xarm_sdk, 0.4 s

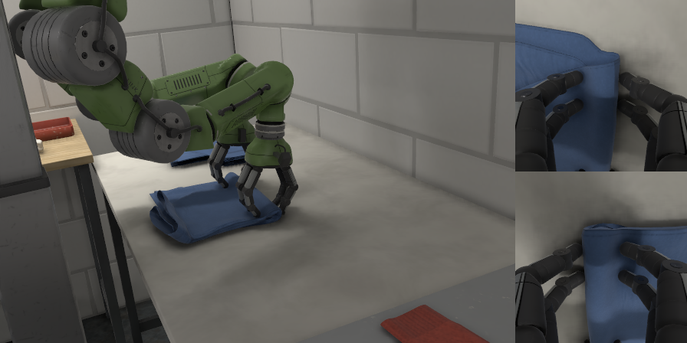R 339 -68 20, -14 1 -99, -99 7 14, 40, tips 18 -27 147, 18 29 147, -18 28 147, -18 -27 147. L 356 128 19, -14 2 -99, 99 -7 -14, 39, tips 18 27 147, 18 -28 147, -18 -29 146, -18 28 146. Base. Camera -104 -977 452, 41 85 -33, 88 -46 -9
right.set_servo_cartesian([339.1, -68.3, 19.8, 171.7, 0.0, -94.3])
right.set_gripper_position(266)
right.move_thumb(18.4, -26.9, 146.8)
right.move_index(18.4, 28.6, 146.8)
right.move_middle(-18.4, 28.3, 147.0)
right.move_ring(-18.4, -27.4, 146.6)
left.set_servo_cartesian([356.3, 128.5, 18.9, -171.7, -0.3, 85.9])
left.set_gripper_position(263)
left.move_thumb(18.2, 27.1, 146.6)
left.move_index(18.4, -27.9, 146.6)
left.move_middle(-18.4, -29.1, 146.4)
left.move_ring(-18.4, 28.1, 146.3)
base.move(0.0, 0.0, 0.0)

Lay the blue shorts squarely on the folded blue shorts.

right.set_servo_cartesian([333.9, -68.3, 19.8, 171.7, 0.0, -94.2])
right.set_gripper_position(151)
right.move_thumb(18.3, -17.6, 146.9)
right.move_index(18.4, 19.8, 146.9)
right.move_middle(-18.4, 19.6, 147.1)
right.move_ring(-18.4, -19.9, 146.6)
left.set_servo_cartesian([350.8, 129.2, 19.5, -171.7, -0.3, 85.9])
left.set_gripper_position(163)
left.move_thumb(18.2, 19.0, 146.6)
left.move_index(18.4, -20.2, 146.7)
left.move_middle(-18.4, -21.7, 146.5)
left.move_ring(-18.4, 21.8, 146.3)
